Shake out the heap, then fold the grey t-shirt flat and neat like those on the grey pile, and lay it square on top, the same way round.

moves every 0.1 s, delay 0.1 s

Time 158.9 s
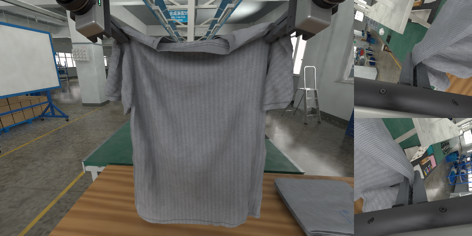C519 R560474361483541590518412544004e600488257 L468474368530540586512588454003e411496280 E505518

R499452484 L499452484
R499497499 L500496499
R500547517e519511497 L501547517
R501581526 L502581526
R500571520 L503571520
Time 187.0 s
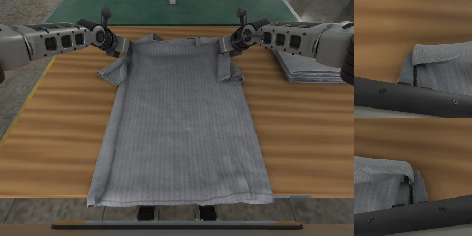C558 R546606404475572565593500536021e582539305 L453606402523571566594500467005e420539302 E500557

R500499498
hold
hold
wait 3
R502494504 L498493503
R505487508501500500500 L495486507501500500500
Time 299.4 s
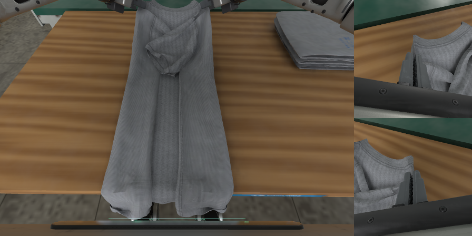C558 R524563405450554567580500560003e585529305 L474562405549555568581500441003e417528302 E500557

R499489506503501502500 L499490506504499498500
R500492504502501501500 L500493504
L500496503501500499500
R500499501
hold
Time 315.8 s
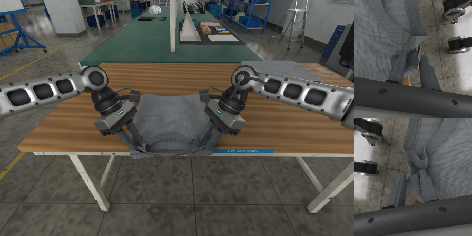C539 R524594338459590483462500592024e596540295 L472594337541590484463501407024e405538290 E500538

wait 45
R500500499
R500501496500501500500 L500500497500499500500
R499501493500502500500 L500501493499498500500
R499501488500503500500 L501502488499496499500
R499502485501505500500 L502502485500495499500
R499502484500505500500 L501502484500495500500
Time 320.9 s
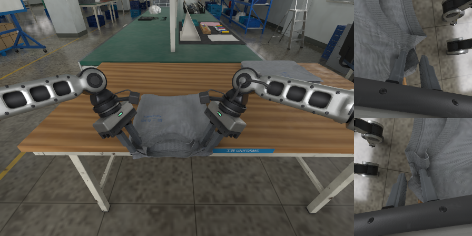C539 R524594334459590485465500594024e599540292 L473594334542590485467500406024e401539288 E500538

R499502484500505501500e511497493 L500502484499495500500
R499502484500506501500 L500502484499494499500
R500502484499506502500 L501502484500494498500
R500502484499506502500 L500502485500494498500e488497489
R500503485499506501500 L500502486499494499500
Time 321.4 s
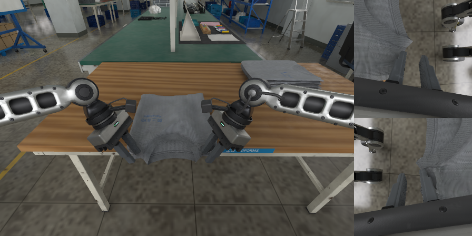C539 R523595326456589489475500597024e606540288 L473595325545589490477500403024e395539282 E500538

R500502488500505501500 L500501488499495499500
R501502492500503501500 L500502491499497499500
R500501496
L500500499
R500500500
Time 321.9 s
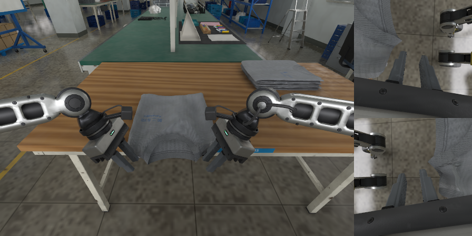C539 R523596321454588492482500598024e608540285 L473595321547588491483499401024e392538279 E500538

hold
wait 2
R500496500500501500500e500495500 L500496500e499496499
R500488500e500487500 L500489500e499488499
R500480500e500480500 L500481500e499481499
R500475500e500477500 L500475500e499477499
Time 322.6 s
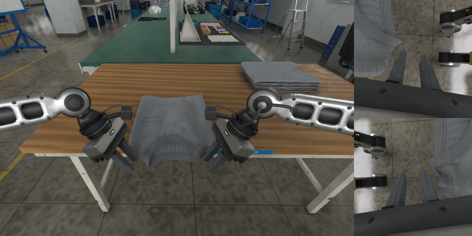C539 R523595321454588492482500598024e609540285 L473595321547588492483499401024e392538279 E500538

R500472500e500476500 L500472500e499475499
R500474500e500476500 L500474500e499476499
R500477500e500477500 L500477500e499477499
R500480500e500478500 L500480500500499500500e500478500
R500485500e500481500 L500485500e500480500
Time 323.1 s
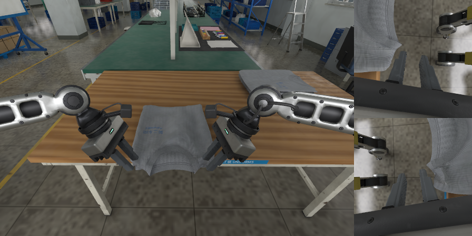C539 R523594321454588492482500598024e609539285 L473594321547588492484500401024e392538279 E500538

R500493500e500488500 L500493500
Re500496500
hold
hold
hold
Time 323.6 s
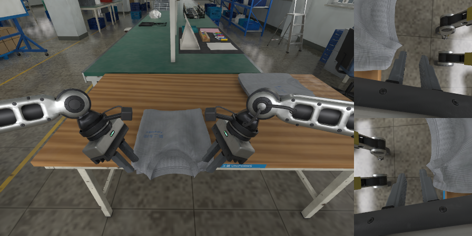C539 R523596321454588492482500598024e609540285 L473596321547588492484500401024e392538279 E500538

R501499499499502502540 L500500499502501501540
R502499498499505505540 L499500498505502502540
R504500496498509508540 L499501497508502504540
R504500495498512511520 L499502497510502505519
R504500496498513512500 L499502497511503505500
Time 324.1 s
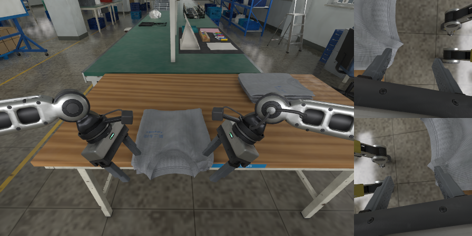C539 R525596320444582496494501600085e614542280 L473596320542591500481509402084e391537278 E500538

R504500496497513511500 L498502497511503505500
R503500497496513511500 L498502497510502504500
R503500497496513510500 L498502498510501503500
R503501498496513510500 L497503498510501503500
R503502498496513510500 L497504498510501503500
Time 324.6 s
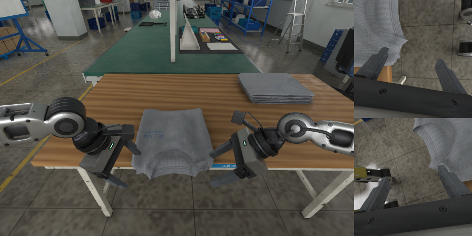C539 R527596318429570507518508598085e621545269 L472597318536592517476526407084e389537275 E500538

R503502498496514510500 L498504499510500503500
R503502498495514510500 L498503499509500503500
R503502498495513510500 L498503498509500502500
R503503499495513510500 L498504498509500502500
R503503499495513510500 L499505499509499502500
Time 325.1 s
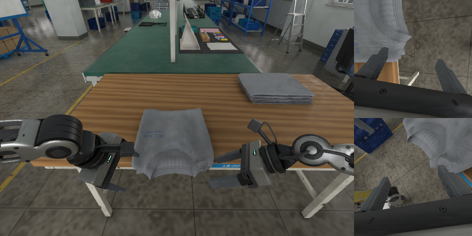C539 R528597317420557521539522589085e625547261 L470599317531589533474541413084e387538273 E500538

R502503499494513510500 L499505499509499501500
R502503499494513510500 L498505499508499500500
R502503498495513509500 L498504499508498500500
R503504499494513509500 L499504499508498501500
R502504499494513510500 L500504499508498500500
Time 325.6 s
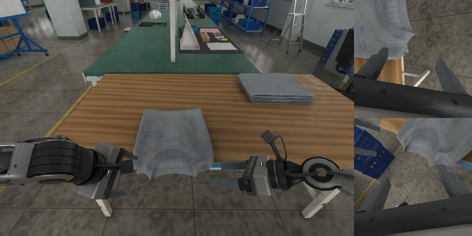C539 R530599316418545535554540574085e627548255 L470602317529583547476554419084e386542271 E500538

R501504499494513510500 L500505499508498500500
R500505499494513509500 L499505499507498500500
R500505500494513509500 L500505499507498499500
R500505500494513510500 L500505500507497499500
R501505500494513510500 L500506499507497499500
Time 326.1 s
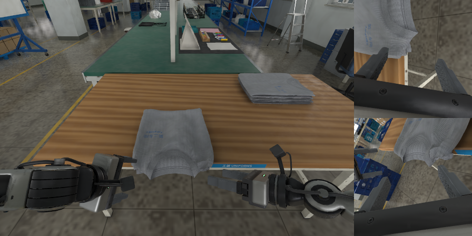C539 R530601316421536550561558555085e627553250 L470604317527576559480565427084e386547269 E500538

R501505500494513510500 L500506499507498499500
R499505501494513510500 L500506500507498499500
R499506501494513510500 L500505500507497499500
R499506501494513510500 L500505501507497498500e502508499
R498506501494512510500 L500505501507497498500
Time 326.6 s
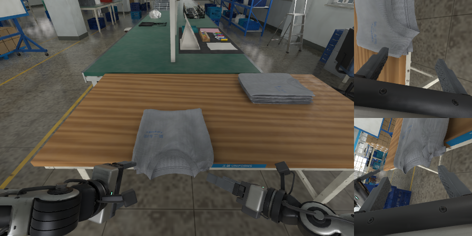C539 R530604317429528565559574532085e626561246 L470607316526566570485574435084e386552267 E500538

R498506501494512510500 L500506501507497499500
R498506502494513510500 L501506501507497499500
R498507502494513510500 L501506501507497499500
R498507501494513510500 L500506501507497498500
R498507501494513510500 L500506501506497498500
